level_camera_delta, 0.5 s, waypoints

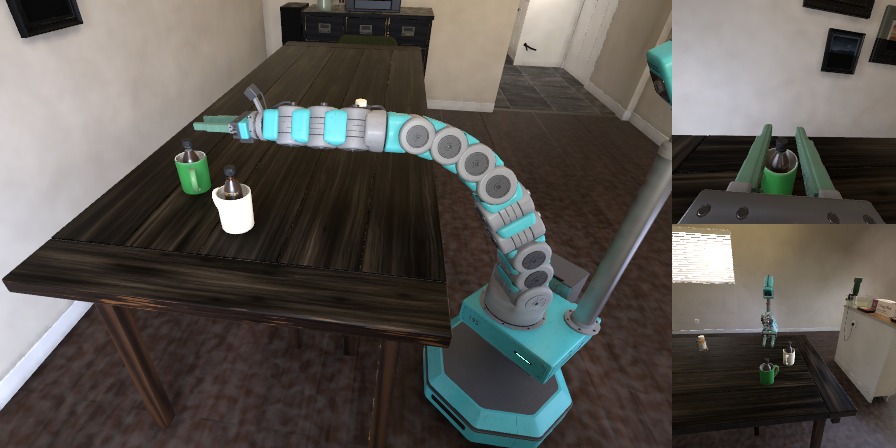R -321 367 930, -96 8 27, 28 0 96, 34. Camera 1324, 1 58 81, 100 -1 0

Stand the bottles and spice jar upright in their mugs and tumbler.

R524480494500500500546
